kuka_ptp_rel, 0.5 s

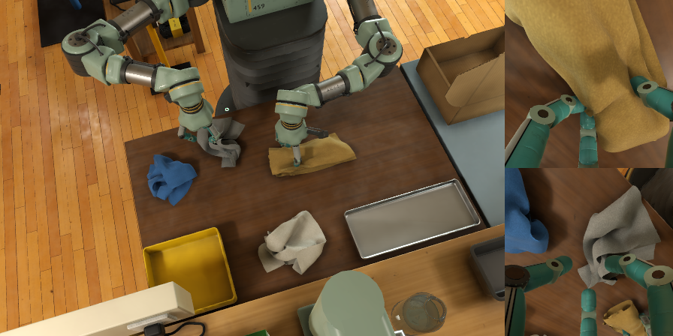R joints 106 61 -101 120 133 -108 -8, 414 -305 918, 0 0 -100, -18 98 0, 41, tips 0 -29 146, 25 14 147, -25 14 147. L joints 80 3 -85 84 118 -115 -64, 483 -62 822, 0 1 -100, 100 -4 0, 33, tips 0 56 146, 8 -6 147, -7 -5 148. Torso joints 282. Base. Camera 1037 -252 1953, -42 5 -91, 27 96 -7

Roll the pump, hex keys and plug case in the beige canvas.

R: GRIP(41.8)
L: PTP_REL {A1 -0.21, A2 0.09, A3 -0.03, A4 0.01, A5 -0.26, A6 0.12, A7 -0.15}
L: GRIP(36.0)
